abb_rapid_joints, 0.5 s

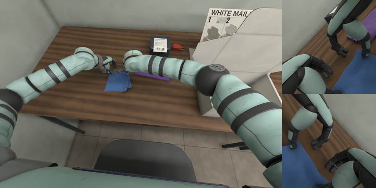R joints 78 7 -79 60 56 -58 84, 556 140 27, -1 12 -99, 94 33 3, 36, tips 13 15 104, 18 64 105, 3 64 105. L joints 42 54 -45 96 63 -58 50, 553 218 31, -1 -13 -99, -96 27 -2, 36, tips 13 -15 104, 18 -64 105, 4 -64 105. Torso joints 240. Base. Head 6 54. Camera 131 9 566, 47 6 -88, 10 -100 -1
T_ROB_R: MoveAbsJ [78.4,7.1,-79.3,59.7,55.6,-58.3,83.6], vmax, fine, tool0;
T_ROB_R: g_MoveTo 35.9;
T_ROB_R: Set_thumb [12.9,15.2,104.5];
T_ROB_R: Set_index [17.7,63.7,105.2];
T_ROB_R: Set_middle [3.1,63.7,104.9];
T_ROB_L: MoveAbsJ [42.3,53.8,-44.9,95.8,63.3,-57.6,49.6], vmax, fine, tool0;
T_ROB_L: g_MoveTo 36.2;
T_ROB_L: Set_thumb [12.6,-15.0,104.4];
T_ROB_L: Set_index [18.0,-63.6,105.2];
T_ROB_L: Set_middle [3.6,-63.9,105.1];
Set_torso [240.1];
Set_base [0.0,0.0,0.0];
Set_head [5.6,54.4];

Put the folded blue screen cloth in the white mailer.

T_ROB_R: MoveAbsJ [76.9,5.1,-80.0,55.8,53.8,-55.6,82.6], vmax, fine, tool0;
T_ROB_R: g_MoveTo 36.1;
T_ROB_R: Set_thumb [13.0,15.0,104.5];
T_ROB_R: Set_index [17.7,63.7,105.1];
T_ROB_R: Set_middle [3.2,63.8,104.9];
T_ROB_L: MoveAbsJ [41.7,52.6,-45.3,93.9,62.1,-55.8,48.2], vmax, fine, tool0;
T_ROB_L: g_MoveTo 36.4;
T_ROB_L: Set_thumb [12.7,-14.7,104.4];
T_ROB_L: Set_middle [3.7,-63.9,105.0];
Set_base [0.1,0.0,0.0];
